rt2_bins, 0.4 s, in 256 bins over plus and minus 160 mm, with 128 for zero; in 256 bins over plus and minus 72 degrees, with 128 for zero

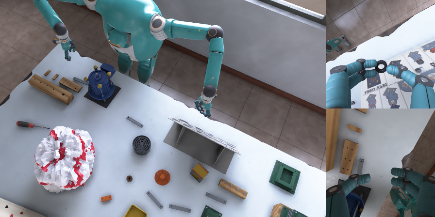R 318 -273 148, -1 0 -100, -91 -41 1, 40, tips 0 -29 129, 12 28 131, -12 28 131. L 258 654 125, 2 1 -100, 50 87 1, 18, tips 0 20 130, 12 -15 131, -12 -15 131. Base. Camera 1022 740 1529, -42 -19 -89, -48 88 4

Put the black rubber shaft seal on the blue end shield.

0 128 128 128 128 128 128 175 128 128 128 128 128 128 128 128 128 138 82 189 129 129 87 249 128 128 128 128 128 128 128 128 128 128 128 128
